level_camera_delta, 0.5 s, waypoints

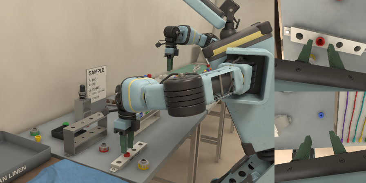R 198 258 1520, 0 100 0, 33 0 94, 44. L -28 451 886, 1 100 -1, 47 0 88, 37. Base. Camera 501, 1 26 97, 100 -2 0

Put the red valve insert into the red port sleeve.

R500500500500500500500 L499520500500500500500
